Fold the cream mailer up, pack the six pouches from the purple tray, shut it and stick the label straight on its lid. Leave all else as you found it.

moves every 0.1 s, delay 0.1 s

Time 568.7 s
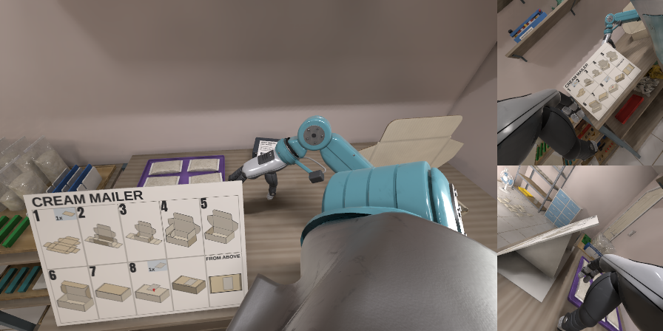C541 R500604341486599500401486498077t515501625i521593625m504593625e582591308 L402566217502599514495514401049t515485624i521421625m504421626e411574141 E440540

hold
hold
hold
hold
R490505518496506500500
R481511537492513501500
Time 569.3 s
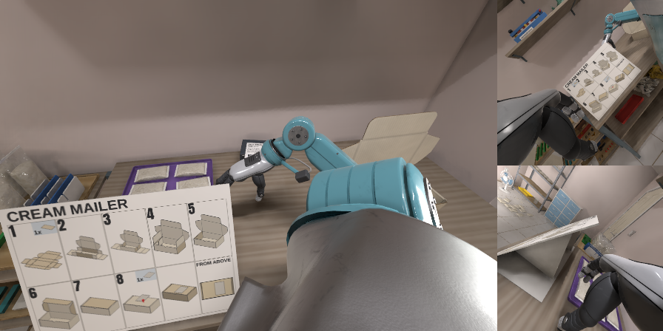C541 R495604342486599499401486495077t515501625i521593625m504593625e579591311 L403566213501599514499514401049t515485624i521421625m504421626e415574137 E438540

R477513544490516501500
R478512542491516501500
R480511536492516501500
R483510531493517501500
R486507524494518500500
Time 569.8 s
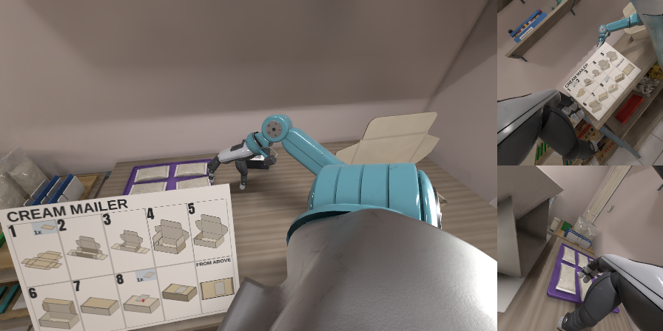C541 R484610363483598486404486525077t515501625i521593625m504593625e570591323 L403566213501599514499514401049t515485624i521421625m504421626e415574137 E438540

R488506518495518500500
R490504513496518499500
R492504509497519499500
R493503506497519499500
R494503504497518499500
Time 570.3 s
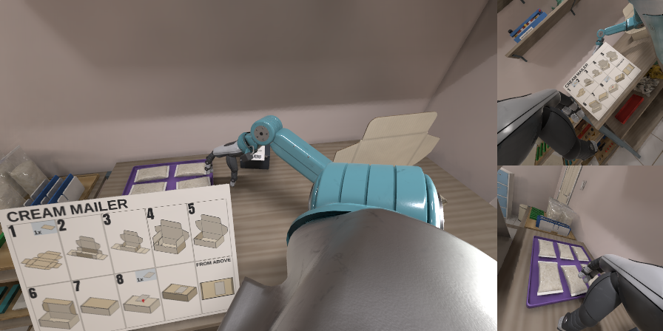C541 R478613371479596484418491557077t515501625i521593625m504593625e564592326 L403566213501599514499514401049t515485624i521421625m504421626e415574137 E438540

R492504504498518498500
R490505505498518498500
R487506506498518499500
R483508507498518499500
R479511509498518499500
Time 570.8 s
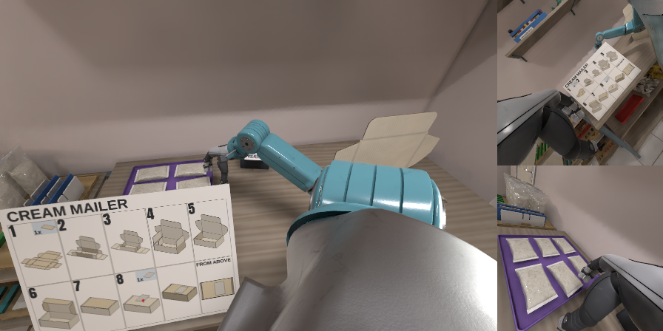C541 R473616374476596487442497581077t515501625i521593625m504593625e559596326 L403566213501599514499514401049t515485624i521421625m504421626e415574137 E438540

R475512511499518499500
R471515513499518499500
R468517515500518499500
R466518515500518499500
R468516514500517500500
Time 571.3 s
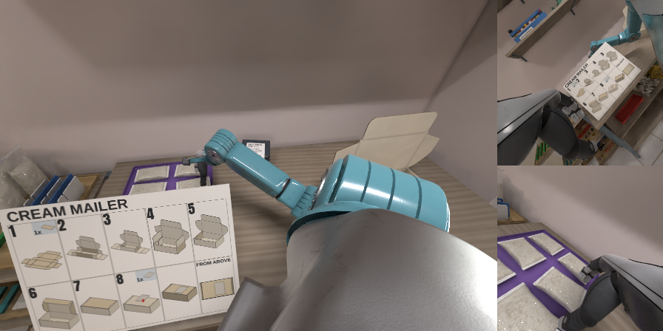C541 R458624381475597493472500596077t515501625i521593625m504593625e541601328 L403566213501599514499514401049t515485624i521421625m504421626e415574137 E438540

R480510508500511500500
R493504502
hold
hold
hold
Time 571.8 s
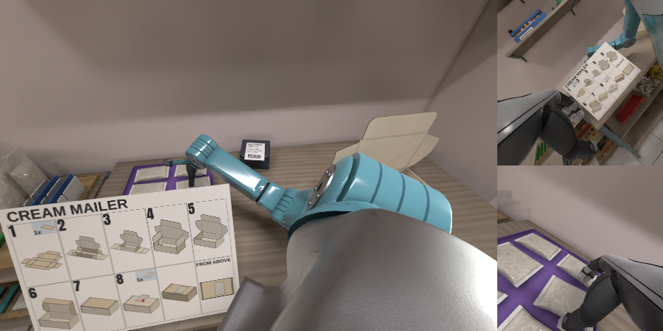C541 R451627384475597496485500599077t515501625i521593625m504593625e528602327 L403566213501599514499514401049t515485624i521421625m504421626e415574137 E438540

hold
hold
R501500501
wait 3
R498510502500495500500
R497521503500490500500
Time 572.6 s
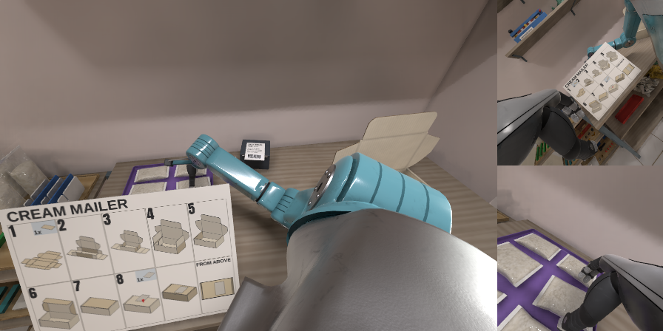C541 R451627384474597496485500599077t515501625i521593625m504593625e529602327 L403566213501599514499514401049t515485624i521421625m504421626e415574137 E438540

R498525502500492500500
R499521501
R500513500
hold
hold
